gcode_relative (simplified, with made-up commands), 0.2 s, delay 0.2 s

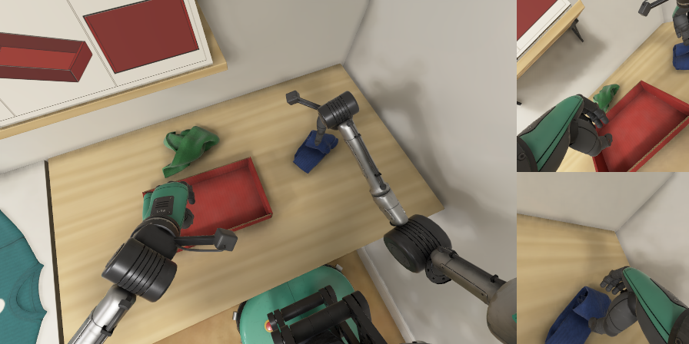R 578 -213 69, -10 7 -99, 67 -74 -12, 60, tips 15 9 125, 21 84 125, 4 84 125, -13 84 122, -28 87 110. L 467 192 178, 7 -2 -100, -97 21 -8, 18, tips 15 -30 124, 21 -63 125, 4 -63 125, -13 -64 122, -28 -66 109. Base. Camera 300 103 676, 35 -14 -93, -38 -93 0

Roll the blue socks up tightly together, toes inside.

T1 G91 G1 X1.4 Y-1.4 Z-10.5 A0.4 B0.2 C0.0 S60.3
T2 G91 G1 X0.0 Y0.0 Z0.0 A0.0 B0.0 C0.0 S18.1
